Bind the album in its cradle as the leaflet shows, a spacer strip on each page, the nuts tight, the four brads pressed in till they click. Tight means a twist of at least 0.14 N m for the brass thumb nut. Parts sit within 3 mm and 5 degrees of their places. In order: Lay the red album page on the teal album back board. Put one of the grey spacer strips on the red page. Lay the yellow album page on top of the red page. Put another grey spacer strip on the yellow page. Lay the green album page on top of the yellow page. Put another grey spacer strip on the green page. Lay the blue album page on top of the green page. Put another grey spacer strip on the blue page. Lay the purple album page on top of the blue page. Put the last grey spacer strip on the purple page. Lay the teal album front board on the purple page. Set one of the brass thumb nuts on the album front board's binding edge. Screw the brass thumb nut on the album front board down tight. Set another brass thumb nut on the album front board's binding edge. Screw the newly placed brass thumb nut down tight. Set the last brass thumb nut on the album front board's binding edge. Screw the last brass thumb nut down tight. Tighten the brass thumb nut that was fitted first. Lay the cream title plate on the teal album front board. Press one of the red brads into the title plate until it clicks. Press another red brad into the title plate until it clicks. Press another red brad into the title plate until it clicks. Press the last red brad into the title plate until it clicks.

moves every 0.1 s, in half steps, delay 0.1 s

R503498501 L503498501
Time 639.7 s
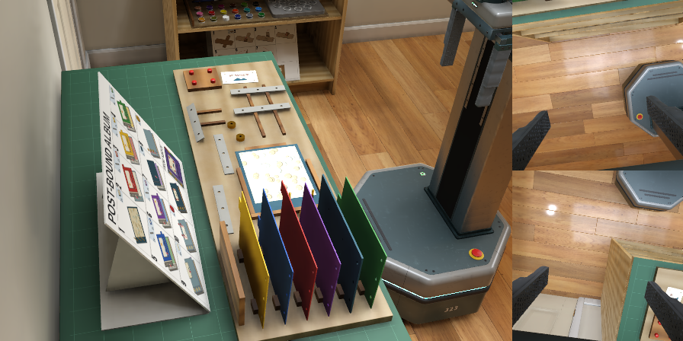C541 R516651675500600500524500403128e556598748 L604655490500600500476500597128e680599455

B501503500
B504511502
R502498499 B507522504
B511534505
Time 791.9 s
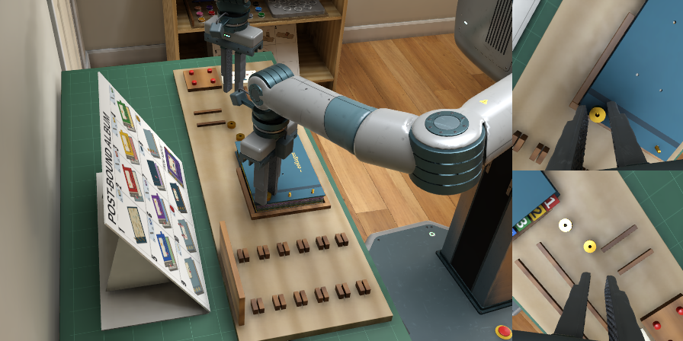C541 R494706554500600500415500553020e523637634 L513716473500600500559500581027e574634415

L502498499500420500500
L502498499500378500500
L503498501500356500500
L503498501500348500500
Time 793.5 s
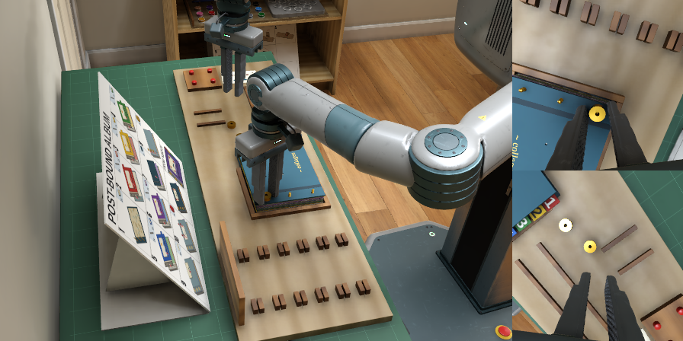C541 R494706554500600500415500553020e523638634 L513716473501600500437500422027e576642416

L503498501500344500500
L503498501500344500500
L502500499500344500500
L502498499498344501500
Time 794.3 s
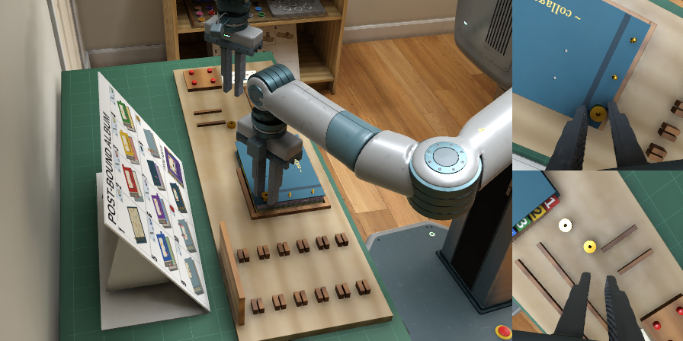C541 R494706554500600500415500553020e523638634 L513716473500600501586500448027e577648416

L503498501500344500500
L502498499500342500500
L502498499500364500500
L502500499500410500500
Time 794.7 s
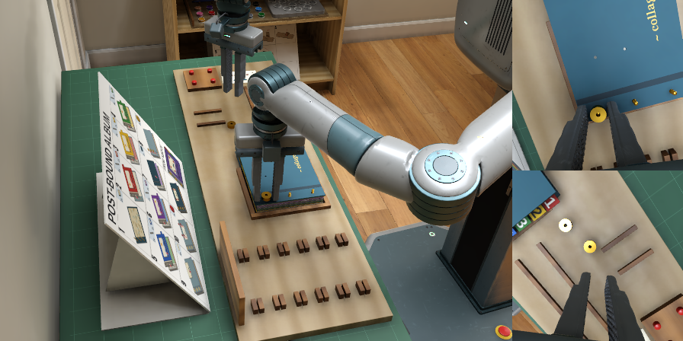C541 R494706554500600500415500553020e523638634 L513716473500600501596500529027e578653417

L502498499500454500500
hold
hold
hold
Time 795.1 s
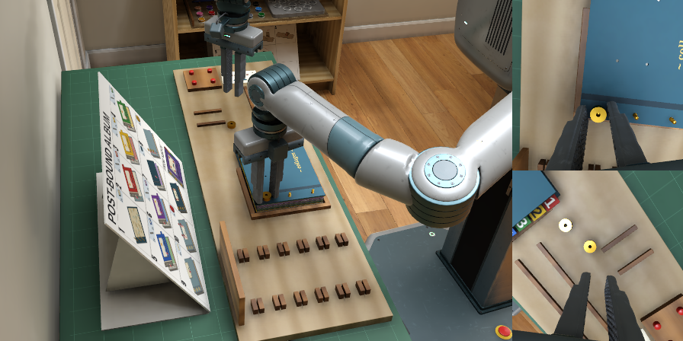C541 R494706554500600500415500553020e523638634 L513716473500600500588500548027e578654418

hold
L504498499500500500473
hold
hold
hold
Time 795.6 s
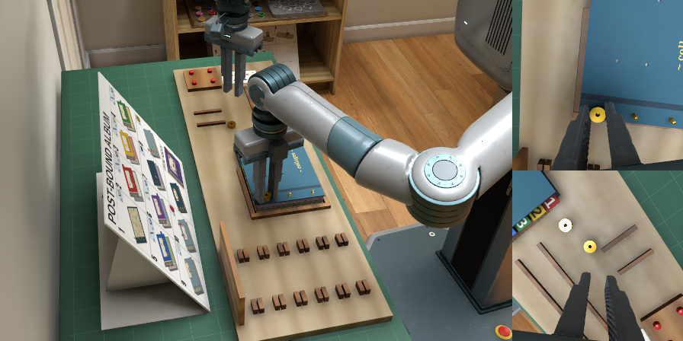C541 R494706554500600500415500553020e523638634 L513716473500600500588500548020e578654418

L502498499500522500500
L502498499500566500500
L502498499500610500500
L502498499500638500500
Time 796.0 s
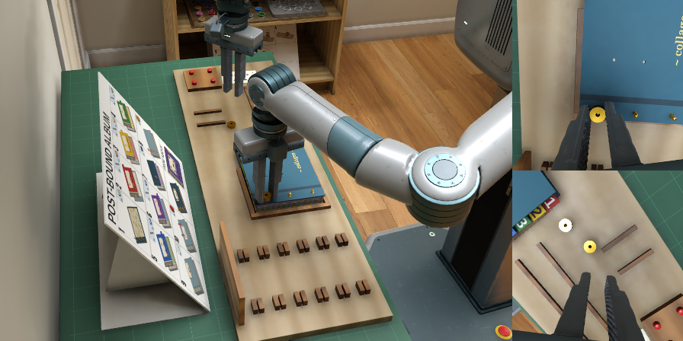C541 R494706554500600500415500553020e523638634 L513716473500600501595500531020e578652417

L502498499500650500500
L502498499500654500500
L502498499500656500500
L502498499500656500500
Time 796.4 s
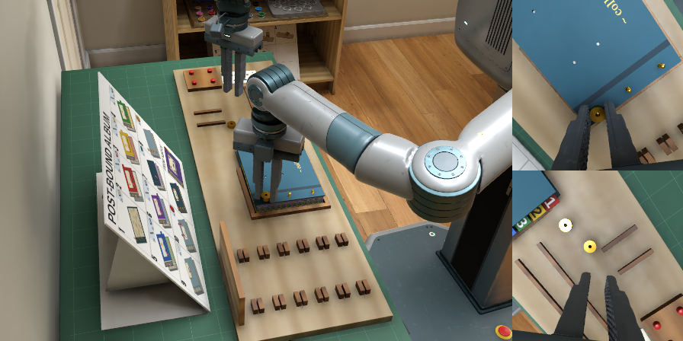C541 R494706554500600500415500553020e523638634 L513716473501600501588500452020e577648417

L502498499501656502500
L502498499501656502500
L502498499501656502500
L500498500501656502500
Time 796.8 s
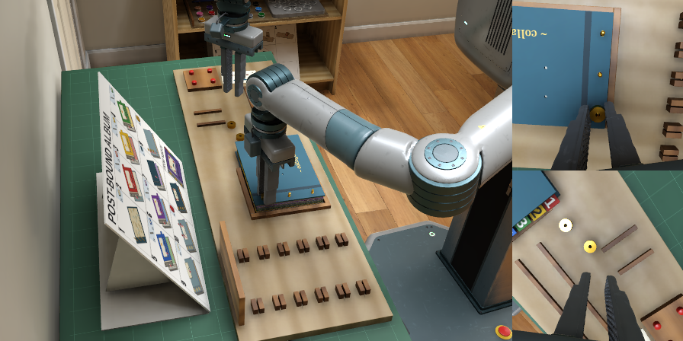C541 R494706554500600500415500553020e523638634 L513716473501600500522500402019e576645416

L503498501500656500500
L503498501500658500500
L503498501500658500500
L503498501500658500500
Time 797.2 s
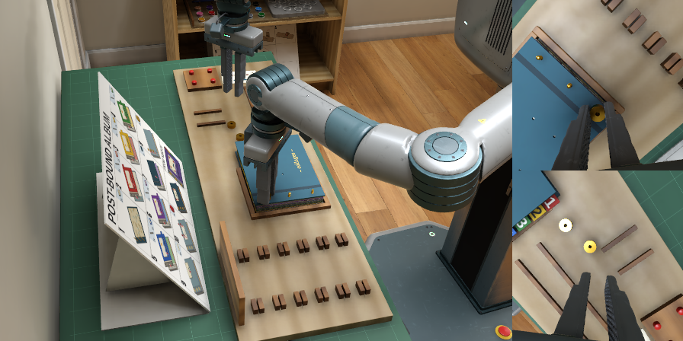C541 R494706554500600500415500553020e523638634 L513716473501600500440500420019e575642416

L503498501500656500500
L503498501500656500500
L503498501500656500500
L503498501500656500500e494480502
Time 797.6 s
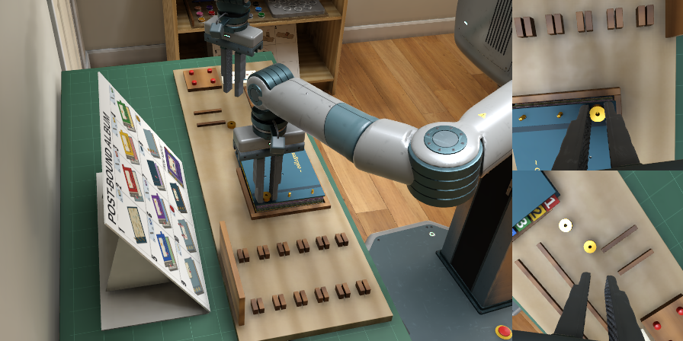C541 R494706554500600500415500553020e523638634 L513716473500600499400500492019e575639416

L503498501500656500500
L503498501500656500500
L503498501500656500500
L503498501500656500500
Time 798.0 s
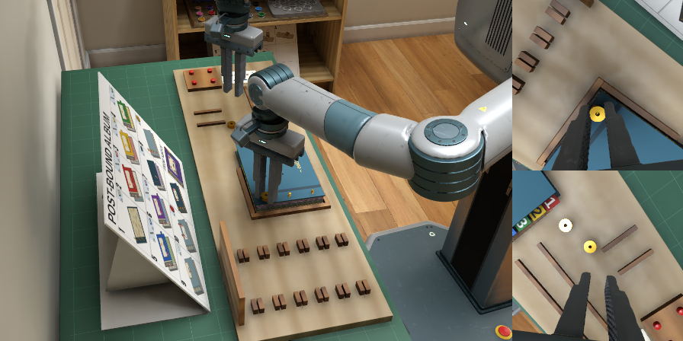C541 R494706554500600500415500553020e523638634 L513716473500600500429500570019e575636415

L503498501500658500500
L503498501500658500500
L503498501500656500500
L503498501500646500500
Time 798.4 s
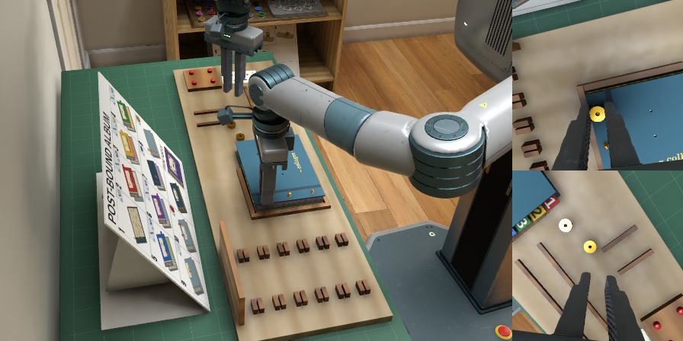C541 R494706554500600500415500553020e523638634 L513716473499600500507500600019e575635415

L503498501500604500500
L503498501500558500510
L503498501500524500508
hold
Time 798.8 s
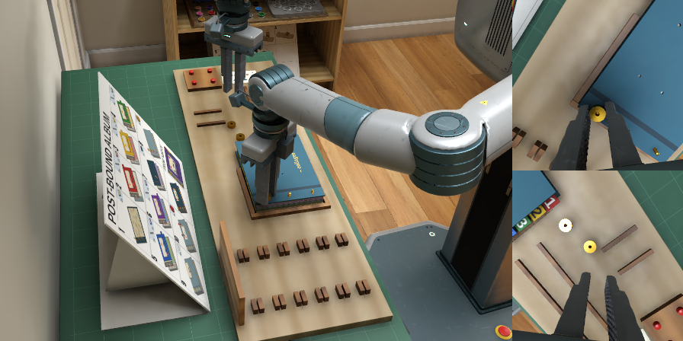C541 R494706554500600500415500553020e523638634 L513716473500600500558500582029e574634415

hold
L502498499500490500500
L502498499500448500500
L502498499500402500500
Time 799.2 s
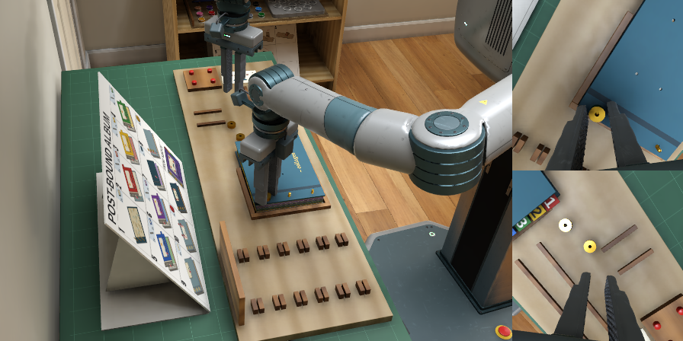C541 R494706554500600500415500553020e523638634 L513716473500600500557500582027e574634415

L502498499500368500500
L503500501500352500500
L503500501500346500500
L503498501500344500500e499506503
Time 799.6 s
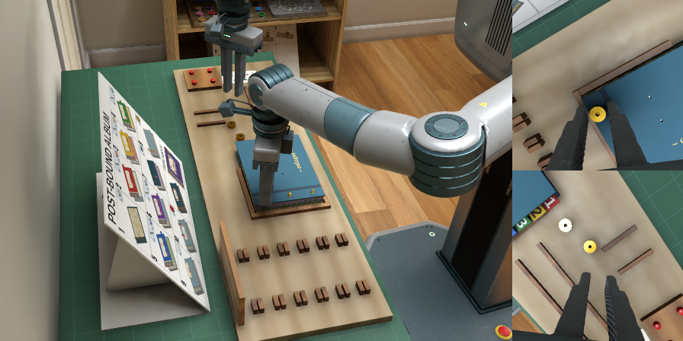C541 R494706554500600500415500553020e523638634 L513716473500600500492500600027e575636415

L502498499500344500500
L502498499500344500500
L502498499500344500500
L503498501500344500500
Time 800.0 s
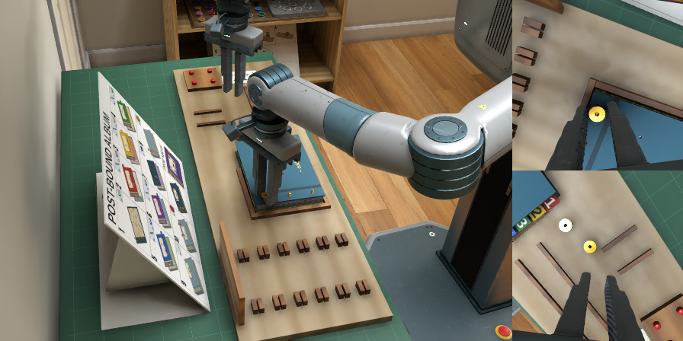C541 R494706554500600500415500553020e523638634 L513716473500600500419500559027e575637416

L503498501500344500500
L504498499500344500500
L504498499500344500500
L502498499499344503500
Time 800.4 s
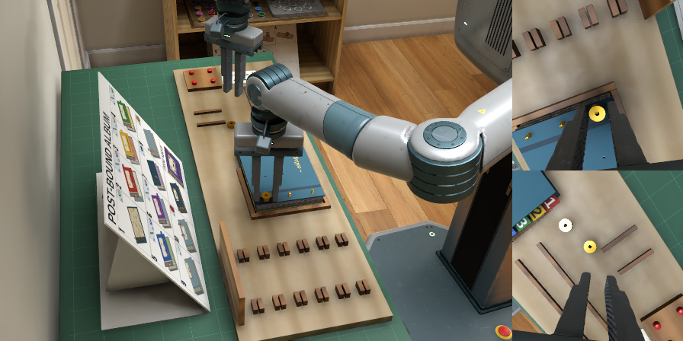C541 R494706554500600500415500553020e523638634 L513716473501600500402501478027e575640416

L502498499498344501500
L502500499498342501500
L503498501500342500500
L503498501500344500500
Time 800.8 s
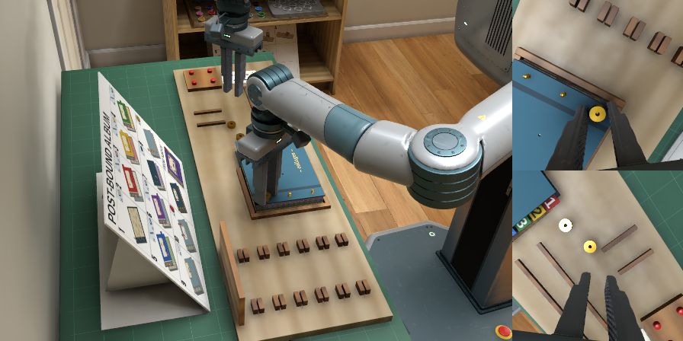C541 R494706554500600500415500553020e523638634 L513716473501600500453500412027e575643416

L503498501500344500500
L503498498500344500500
L502498499498344501500
L502498499498344501500
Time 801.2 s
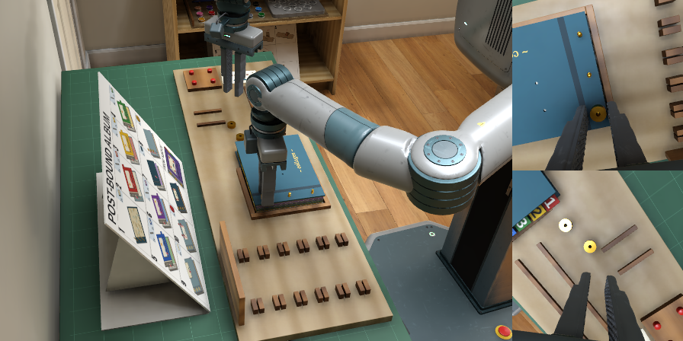C541 R494706554500600500415500553020e523638634 L513716473501600500536500407027e576646416

L503498501500344500500
L503498501500344500500
L503498501500344500500
L503500501500344500500
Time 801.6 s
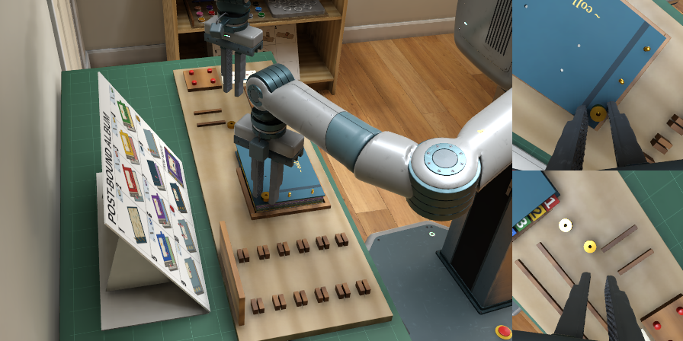C541 R494706554500600500415500553020e523638634 L513716473501600501594500466027e577650417

L502498499498346501500e501520509
L503500498500382500500
L502498499500428500500
hold
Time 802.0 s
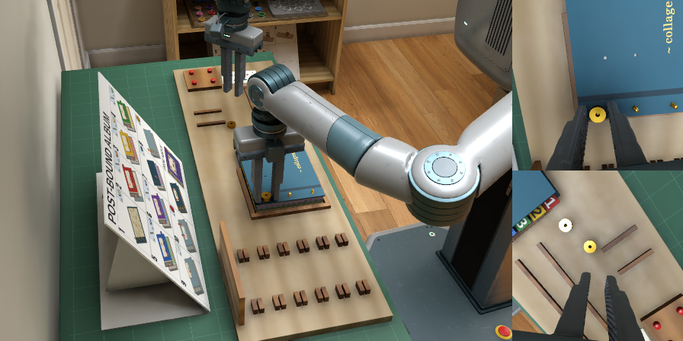C541 R494706554500600500415500553020e523638634 L513716473500600500592500540027e578653417

hold
hold
hold
L504498499500500500473
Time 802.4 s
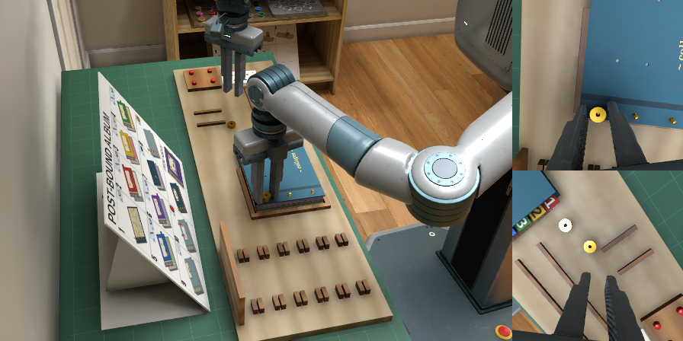C541 R494706554500600500415500553020e523638634 L513716473500600500588500548027e578653418

hold
hold
hold
L502498499500502500500
L502498499500538500500
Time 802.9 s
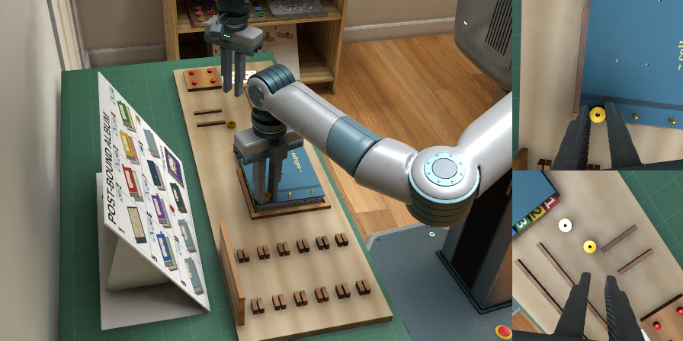C541 R494706554500600500415500553020e523638634 L513716473500600500588500548020e578653417

L502498499500584500500
L502498499500624500500
L502498499500646500500
L502498499500652500500
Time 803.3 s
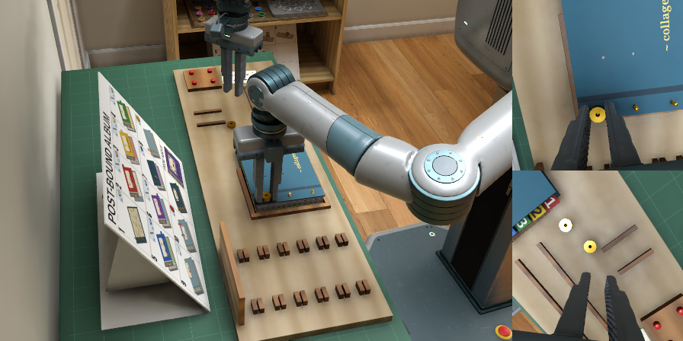C541 R494706554500600500415500553020e523638634 L513716473500600500600500505020e577650417

L502498499500656500500
L502498499500656500500
L502498499501656502500
L502498499501656502500
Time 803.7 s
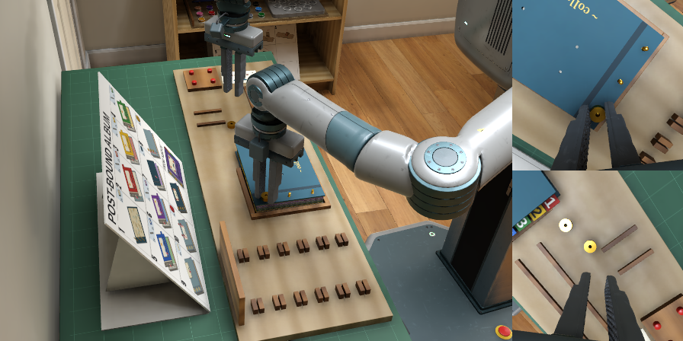C541 R494706554500600500415500553020e523638634 L513716473501600500570500429020e576647416

L502498499501656502500
L500498500501656502500
L500498500500656500500
L500498500500656500500
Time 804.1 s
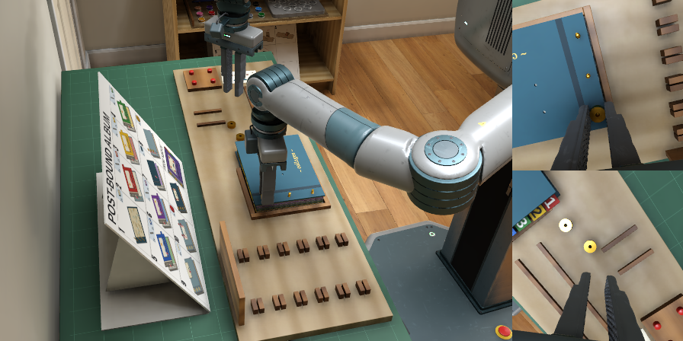C541 R494706554500600500415500553020e523638634 L513716473501600500492500400020e576644416

L501498502500658500500
L501498502501658502500
L501498502501658502500
L501498502501656502500
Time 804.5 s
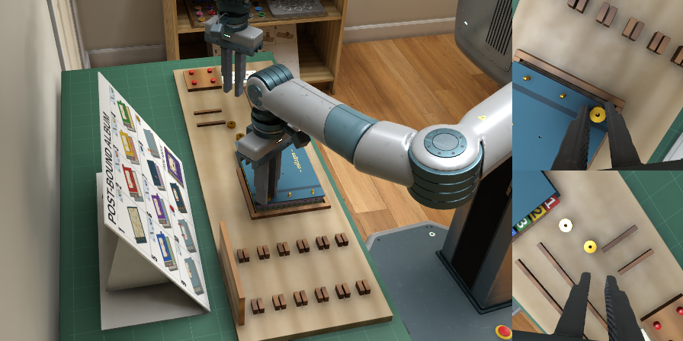C541 R494706554500600500415500552020e523638634 L513716473500600499419500441020e575641416

L501498502500656500500
L501498502500656500500
L501498502500656500500
L502498503500656500500
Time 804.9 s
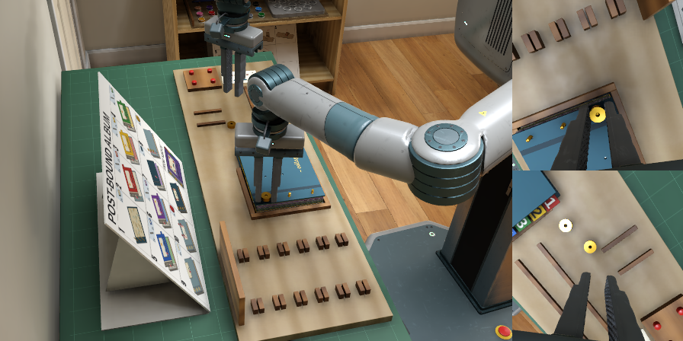C541 R494706554500600500415500553020e523638634 L513716473500600499402500522020e575638415

L504498502500656500500
L504498502500658500500
L504498502500658500500
L504498502500658500500
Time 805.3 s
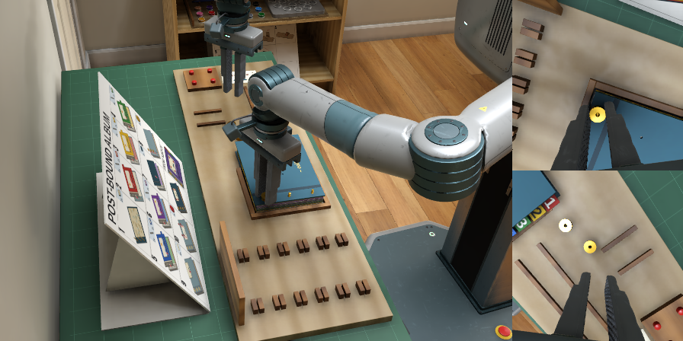C541 R494706554500600500415500553020e523638634 L513716473499600500453500588020e575636415

L503498501500656500500
L503498501500656500500
L503498501500630500500
L503498501500586500500
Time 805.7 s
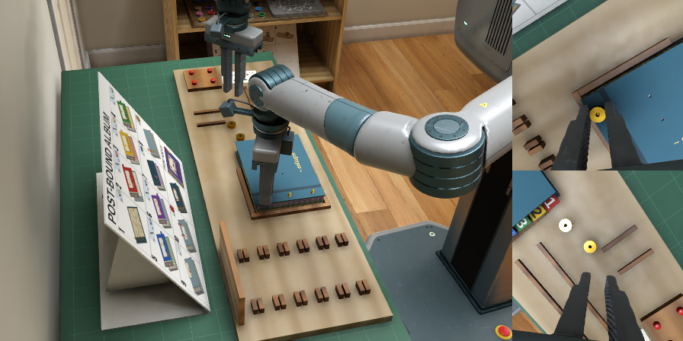C541 R494706554500600500415500553020e523638634 L513716473499600500535500593020e575635415

L503498501500542500510
L503498501500516500507
hold
hold
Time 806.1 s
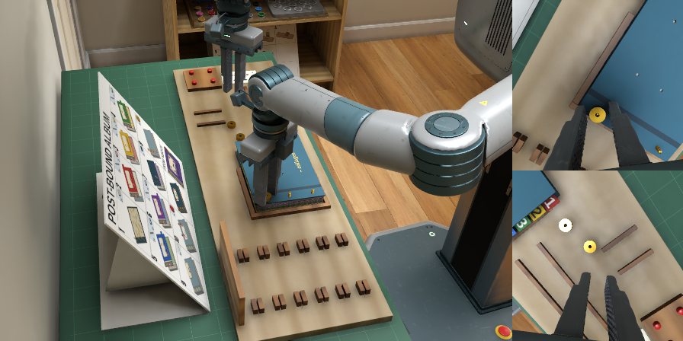C541 R494706554500600500415500553020e523638634 L513716473500600501559500581027e574634415

L502498499500474500500e495498506
L502498499500428500500
L502498499500386500500
L503498498500360500500
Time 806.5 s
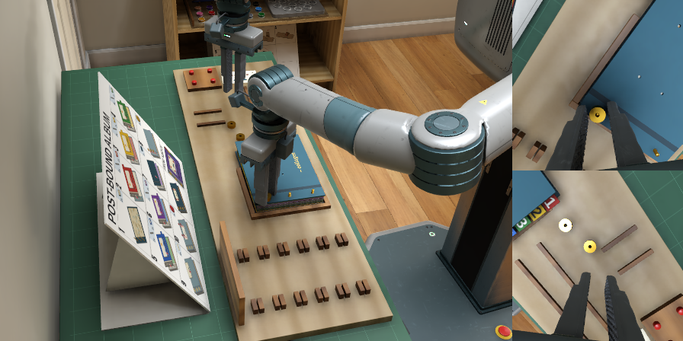C541 R494706554500600500415500553020e523638634 L513716473500600500542500591027e574634415

L503498498500350500500
L504498499500346500500
L503498501500344500500
L503498501500344500500
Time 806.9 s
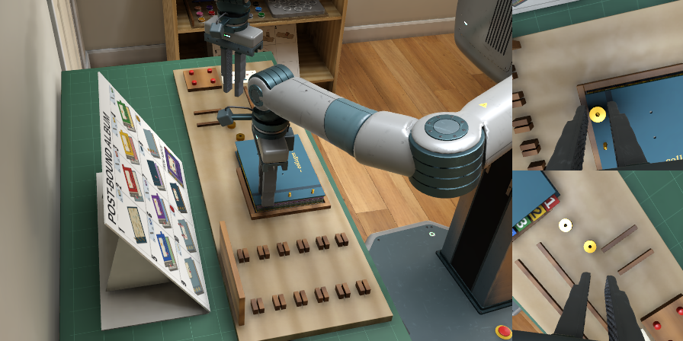C541 R494706554500600500415500553020e523638634 L513716473500600500463500593027e575636415

L502498499500344500500
L502498499500344500500
L502498499500344500500e499510503
L503498501500344500500
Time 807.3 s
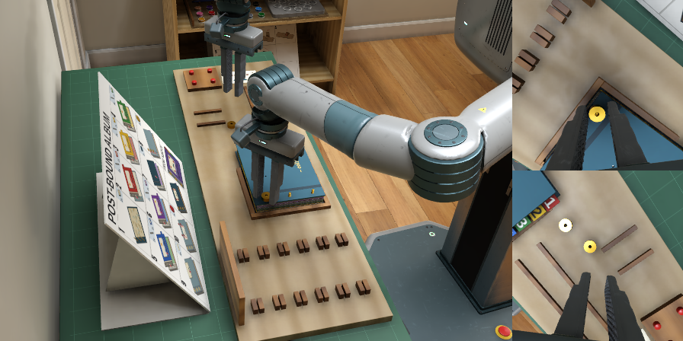C541 R494706554500600500415500553020e523638634 L513716473500600500406500533027e575638416

L503498501500344500500
L503498501500342500500
L503498501500342500500
L502498499498344501500
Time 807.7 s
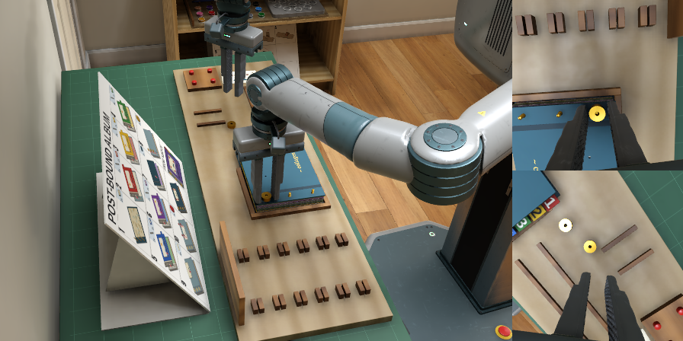C541 R494706554500600500415500553020e523638634 L513716473501600500413501450027e575640416

L503500498498344501500
L502498499498344501500
L503498501501344502500
L503498501500344500500
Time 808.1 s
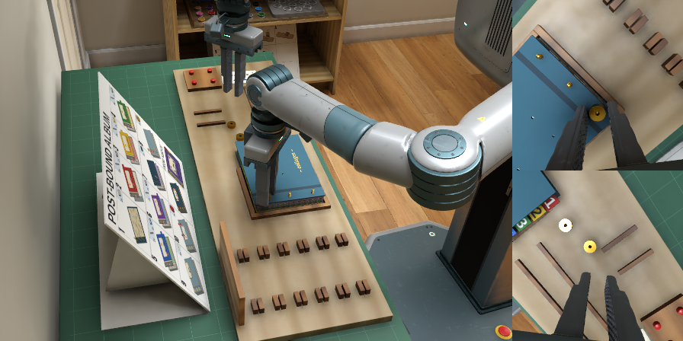C541 R494706554500600500415500553020e523638634 L513716473501600500481500402027e576643416

L503500501500344500500
L502498499500344500500
L502498499500344500500
L503498501500344500500
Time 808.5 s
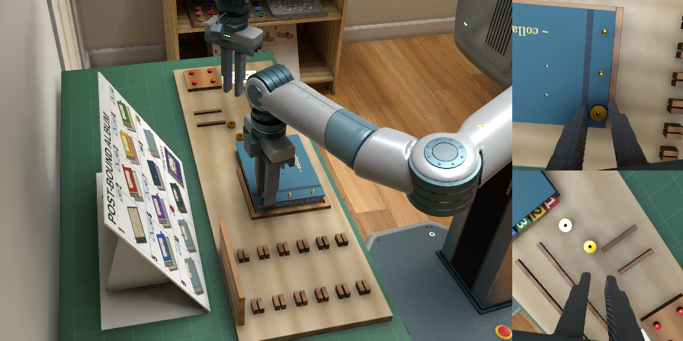C541 R494706554500600500415500553020e523638634 L513716473501600501562500421027e576647416

L502498499498344501500
L503498501500344500500
L503500501500342500500
L502498499500356500500
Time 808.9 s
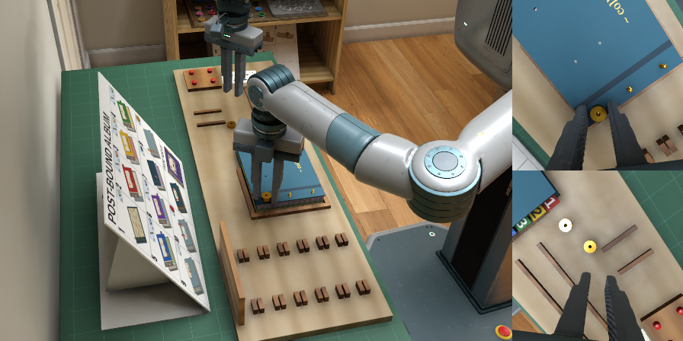C541 R494706554500600500415500553020e523638634 L513716473500600501600500495027e577651417

L504498499500400500500
L502498499500446500500
hold
hold
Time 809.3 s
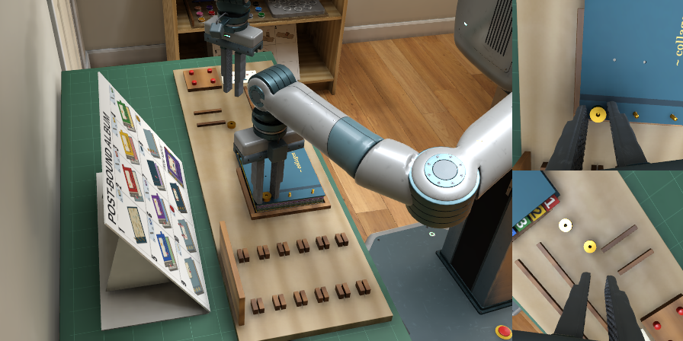C541 R494706554500600500415500553020e523638634 L513716473500600501589500547027e578654417

hold
hold
L504498499500500500473
hold
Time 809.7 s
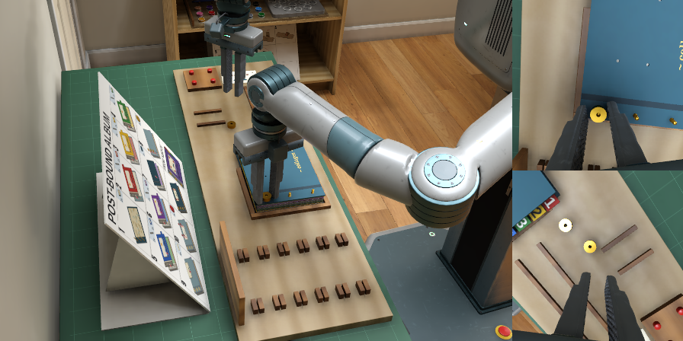C541 R494706554500600500415500553020e523638634 L513716473500600501588500548025e578654418

hold
hold
L502498499500514500500
L502498499500556500500
L502498499500602500500e495474496
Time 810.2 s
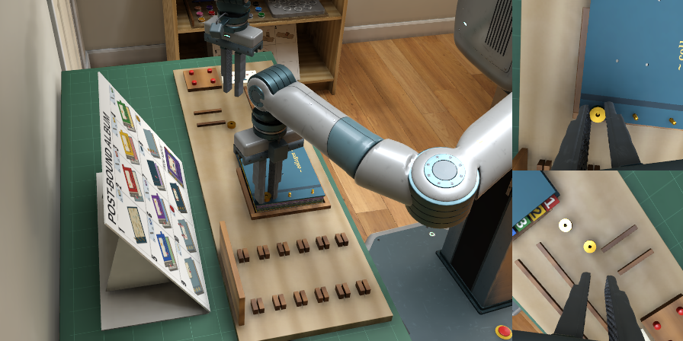C541 R494706554500600500415500553020e523638634 L513716473500600501590500545019e578653417

L502498499500634500500
L502498499500648500500
L502498499498654501500
L502498499498656501500
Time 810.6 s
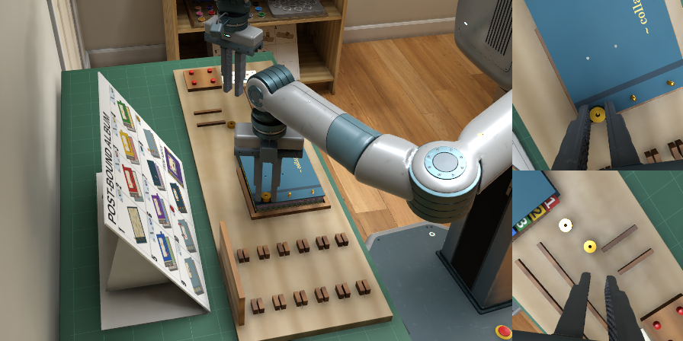C541 R494706554500600500415500553020e523638634 L513716473501600501597500476019e577649417

L502498499500656500500
L503498501500656500500
L503498501500656500500
L503498501501656502500
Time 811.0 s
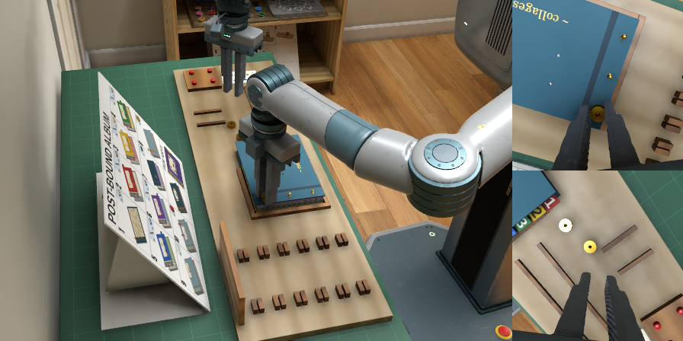C541 R494706554500600500415500553020e523638634 L513716473501600500546500411019e576645416

L503498501500658500500
L503498501500658500500
L503498501500656500500
L503498501500656500500
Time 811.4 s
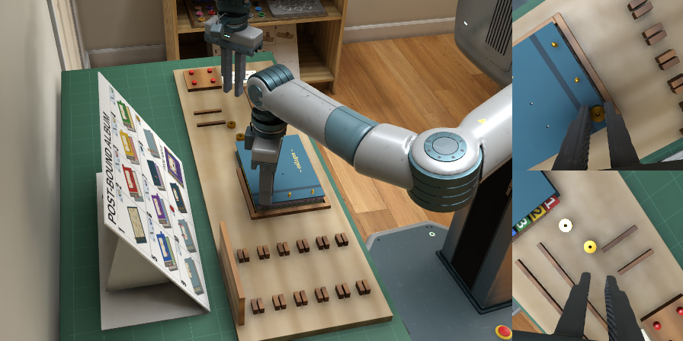C541 R494706554500600500415500553020e523638634 L513716473500600499463500407019e575642416

L503498501500656500500
L503498501500656500500
L503498501500656500500
L503498501500656500500
